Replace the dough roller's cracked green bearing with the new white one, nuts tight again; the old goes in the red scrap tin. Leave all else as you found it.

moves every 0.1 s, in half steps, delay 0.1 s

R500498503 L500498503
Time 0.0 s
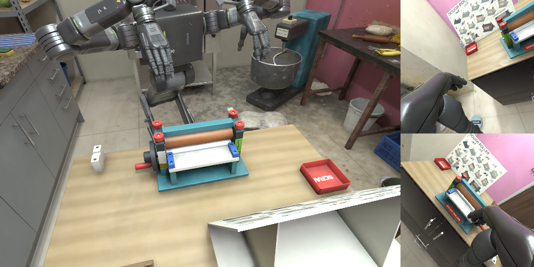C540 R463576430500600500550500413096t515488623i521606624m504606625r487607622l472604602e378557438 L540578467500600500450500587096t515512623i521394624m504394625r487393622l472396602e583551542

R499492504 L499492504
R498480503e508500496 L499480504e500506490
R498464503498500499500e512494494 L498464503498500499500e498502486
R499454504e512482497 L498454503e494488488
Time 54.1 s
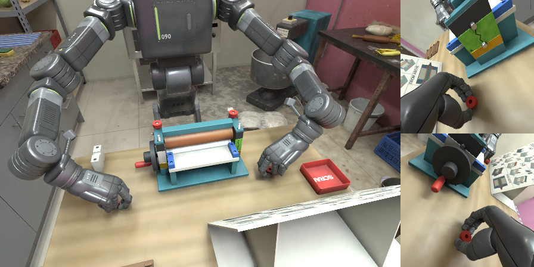C540 R436628336500600500600500504022t526530624i524568625m505567624r490543556l478542550e389569404 L546628363500600500592500538020t508469623i525431626m507436624r490458557l478458552e571574446

Rt491494500r500499504l501497505 L500498503t505507501m500495501r500501506l501501503
Rr500499507l501498505
Rt496499500l500500503 Lt502501500m500498500l500500502
Rr500499505l500500503 Lt501501500r500500502
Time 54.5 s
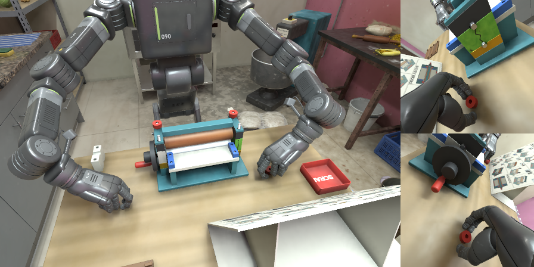C540 R436628336500600500600500504033t517523624i524571625m506571625r490541563l479539556e389569404 L546628363500600500592500539033t514477624i524428626m507430625r490460563l478460555e571574446

Lr500500502l500500502
Rl500500502 Lr500500502
Ll501500502
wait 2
Ll500501501
hold
R499496504 L499496504
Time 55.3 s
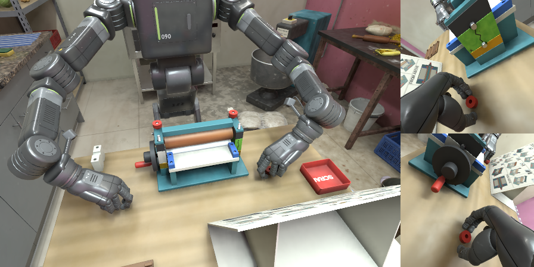C540 R436628336500600500600500504033t515523624i524571625m506571625r490540566l478539559e389569404 L546628363500600500592500539034t514478624i524428626m507428625r490460566l479461559e571574446

hold
R500496503
hold
hold
R500476503 L499474502500504500500
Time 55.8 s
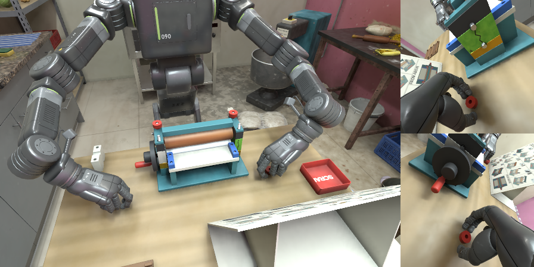C540 R436628336500600500600500504033t515523624i524571625m506571625r490540566l478539559e389569404 L546628363500600500592500539034t514478624i524428626m507428625r490460566l478461559e572574446

R500452503 L499448502500512500500
R502428507498498499500 L496422505500532500500
R506414512500496500500 L493408510500552500500
R513400520500494500500 L485394514500564500500
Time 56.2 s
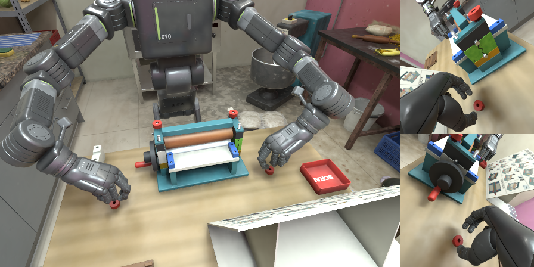C540 R437617337500600500600500505033t515523624i524571625m506571625r490540566l478539559e386566404 L546616364500600500597500523034t514478624i524428626m507428625r490460566l478461559e571570443

R522394531500494500500 L478390519500570500500
R529400544500496500500e476464502 L470394527501570498500
R536408555501494498500e478464503 L462398534501570498500
R542428561501494498500 L458414539503564500500e461444476
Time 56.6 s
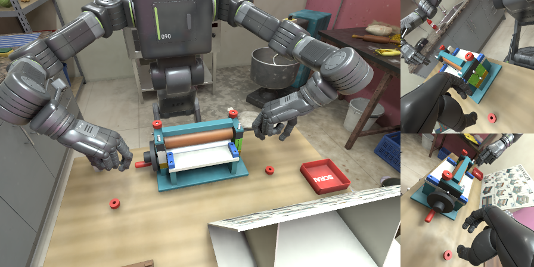C540 R442595344500600499600500509033t515523624i524571625m506571625r490540566l478539559e380558405 L541593367500600499596500472034t514478624i524428626m507428625r490460566l478461559e563556434

R545444564502496501500 L454428541502560501500e476442485
R553454570502496501500 L447438548500560500500e494434495
R560462580501494498500 L434448558500564500500e498432499
R562478584e497496500 L434478561503564500500e491452498
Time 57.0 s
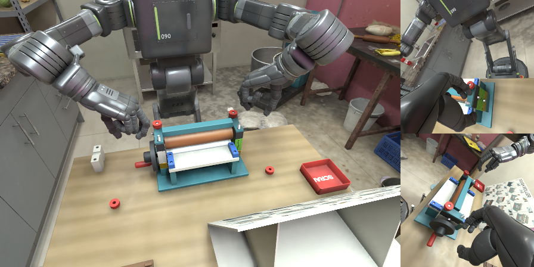C540 R452584359499600500599501513033t515523624i524571625m506571625r490540566l478539559e377554406 L530578376500600499573499432034t514478624i524428626m507428625r490460566l478461559e559543431

R559496582500496500500e503510500 L441516556503560500500e484484495
R543516562500496500500e502518501 L457546540502550501500e483506492
R528528539501496498500 L476554522502540501500e480506490
R512534517 L491550508502526501500e482500494
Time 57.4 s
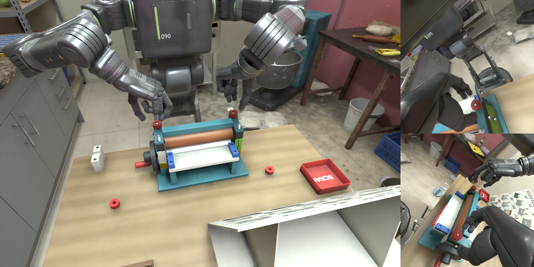C540 R462584374500600499599500516033t515523624i524571625m506571625r490540566l478539559e376555406 L518583386500600500539499408034t514478624i524428626m507428625r490460566l478461559e557537430

R505532506 L498540503e489502494
R502524504 L502526504e497504498
L502510504
R500500503
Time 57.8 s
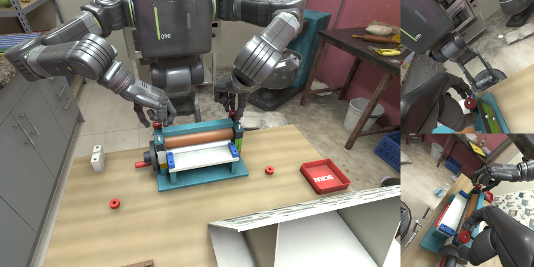C540 R464591375500600500599500516033t515523624i524571625m506571625r490540566l478539559e376558407 L518591386500600500531500405034t514478624i524428626m507428625r490460566l478461559e555537429

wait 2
Ri500499500 Lt501499500i500501499m500501500
R500498503t500507499i500497499m500497499r500500499l501500499 Lt501492499i500505499m500503499r500500499l501500499
Rt501518496i499491498m500492498r500500497l501500498 Lt500498500i500503500m500502500r500501500l501500500
Rt503529490i498486496m499486495l501500497 Lt500496500i500504500m500504500r500500501
